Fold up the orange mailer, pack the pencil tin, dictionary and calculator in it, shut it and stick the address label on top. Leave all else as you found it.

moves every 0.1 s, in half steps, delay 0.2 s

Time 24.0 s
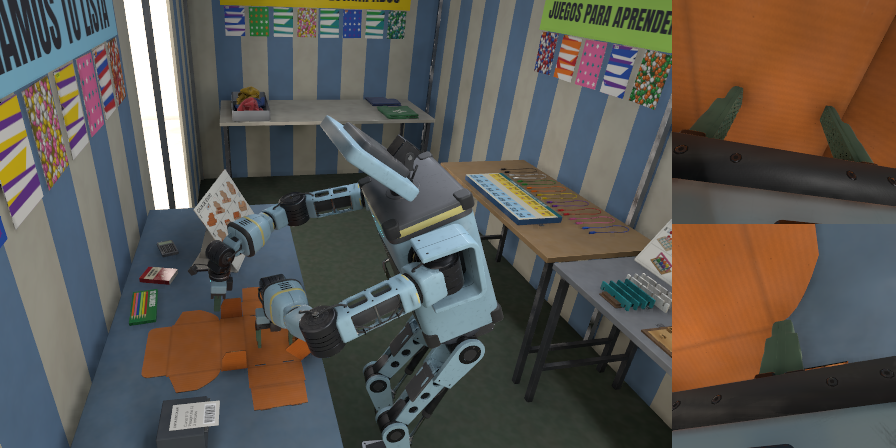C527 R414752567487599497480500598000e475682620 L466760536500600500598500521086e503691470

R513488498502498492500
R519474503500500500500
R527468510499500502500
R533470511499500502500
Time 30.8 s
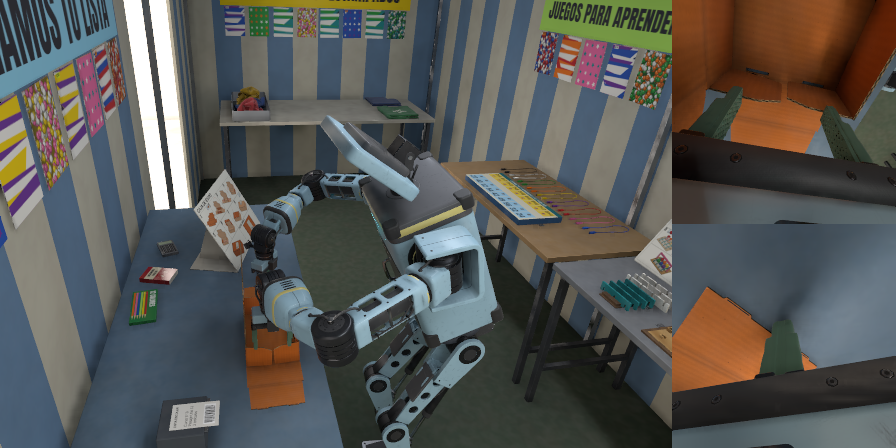C527 R447761618499600506541495591000e492681672 L467742515499600500598501520087e510680451

R501470485
R501466485
R499492497
R495522513
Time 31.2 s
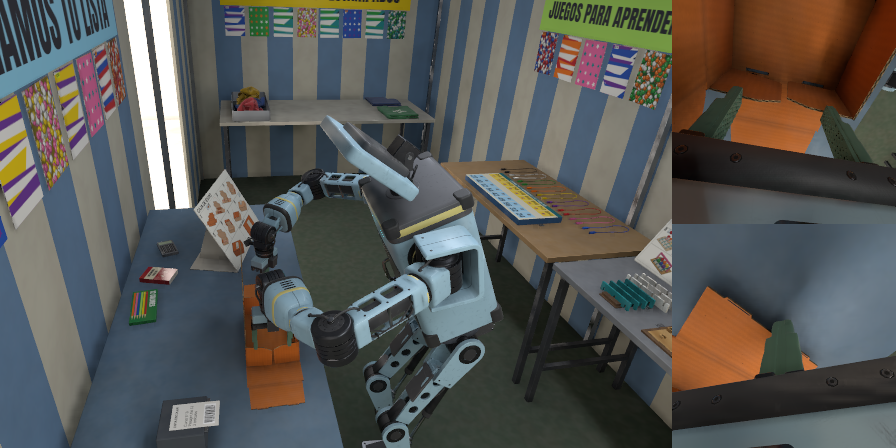C527 R448756617499600506541495591000e492679673 L467742515499600500598501520087e510680451

R495534513
R495528504
R498516490
R500502484
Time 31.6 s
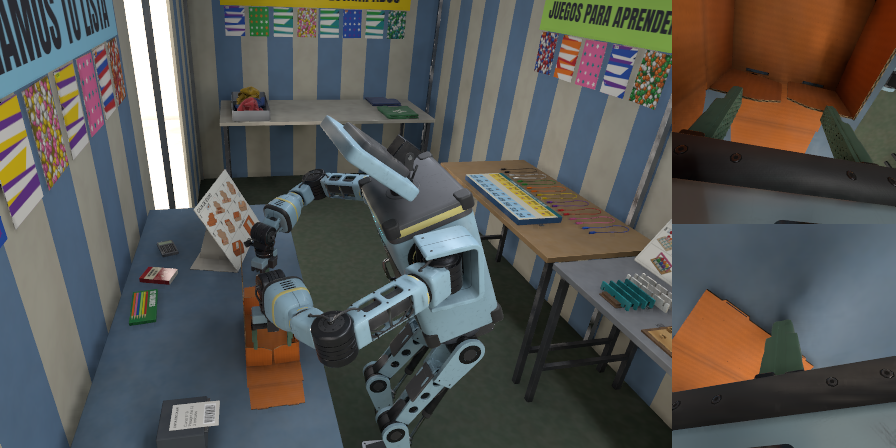C527 R447761619499600505541496591000e493681673 L467742515499600500598501520087e510680451

R500492482e494492494
R500480487496500500500e498484504
R500470482484500496500
R502466479472500494500
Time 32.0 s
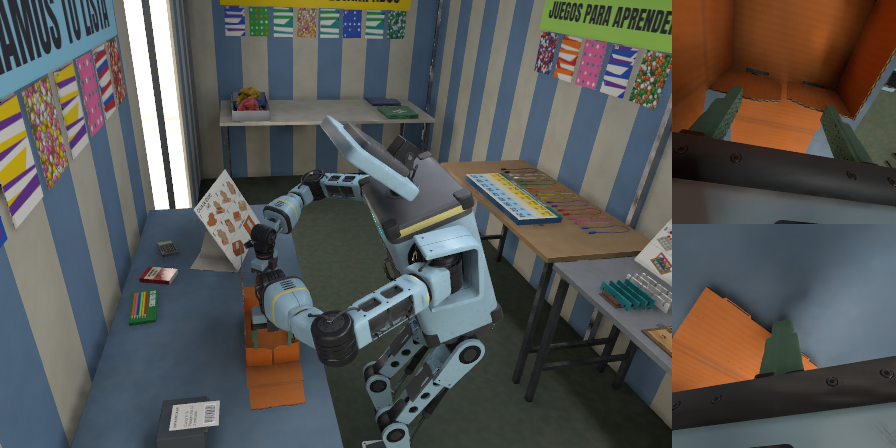C527 R448759618499600505541496591000e492679673 L467742515499600500598501520087e510680451

R502470476464500492500
R502480476461500493500
R502490471459500492500
R503496465459498492500
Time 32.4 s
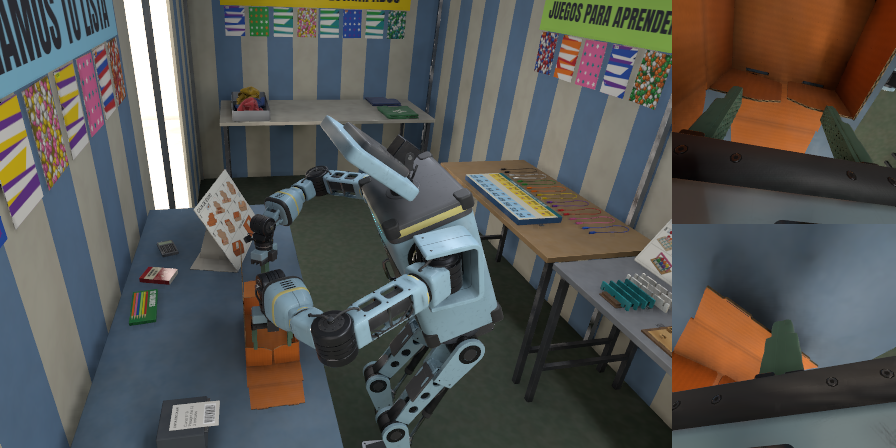C527 R448753615503598483542514590000e497678679 L467742515499600500598501520087e510680451

R505502457459498492500 L498526499
R508506455461498493500
R507490456474494497500
R506468455486488504500
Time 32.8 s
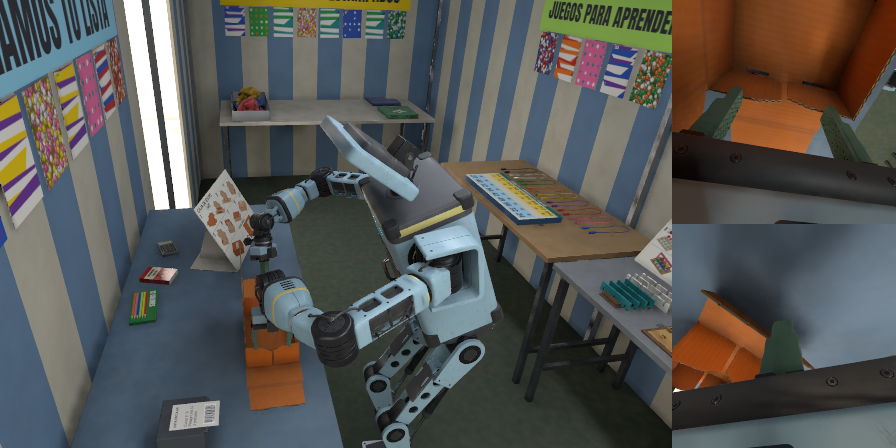C527 R449752609509590456542537583000e500682681 L466742514499600500598501520086e510680451

R503454452499480511500
R503454456509476514500
R500470470508484511500
hold
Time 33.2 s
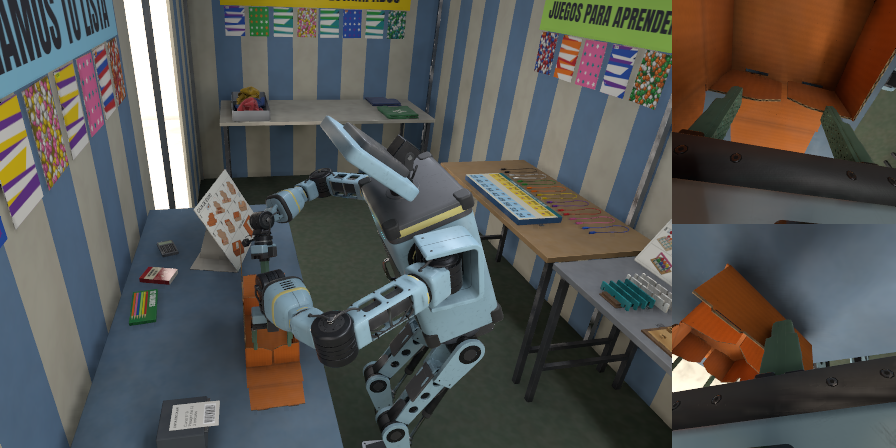C527 R450745601509588454531541586000e499681680 L467742514499600500598501520087e510680451

hold
R496500498
hold
hold
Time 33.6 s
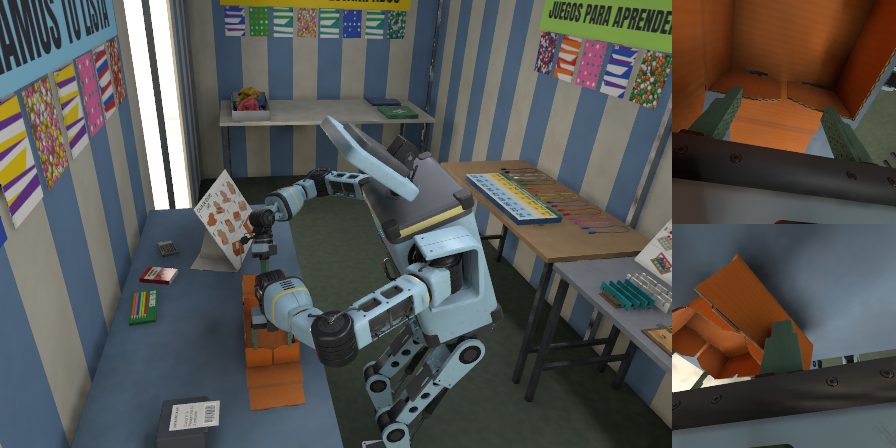C527 R451742599508590457525540588000e497680679 L467742514499600500598501520087e510680451

hold
R498498490503492511540 L497524501
R499496481506484523540 L497522501
R499494472505482528540 L498520499
